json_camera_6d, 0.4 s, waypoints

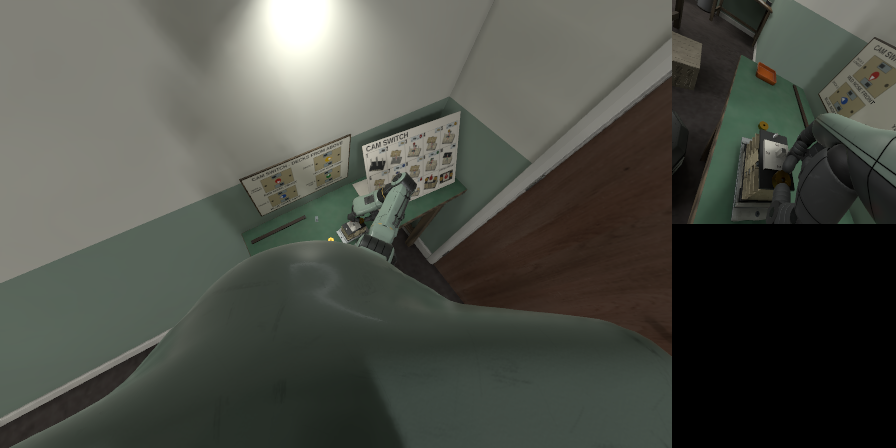R 110 -17 1008, -4 44 90, -100 2 -5, 8, tips 23 36 129, 24 74 131, 8 53 82, -14 50 73. Camera 965, 0 -45 -89
{"arm": {"position": [0.110, -0.017, 1.008], "rotation": [0.044, 0.897, -0.439, -0.998, 0.023, -0.051], "gripper": 0.008, "thumb": [0.023, 0.036, 0.129], "index": [0.024, 0.074, 0.131], "middle": [0.008, 0.053, 0.082], "ring": [-0.014, 0.050, 0.073]}}

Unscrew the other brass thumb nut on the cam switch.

{"arm": {"position": [0.111, -0.016, 1.010], "rotation": [0.025, 0.893, -0.450, -0.999, 0.011, -0.033], "gripper": 0.006, "thumb": [0.023, 0.037, 0.129], "index": [0.024, 0.073, 0.131], "middle": [0.008, 0.053, 0.082], "ring": [-0.014, 0.050, 0.073]}}
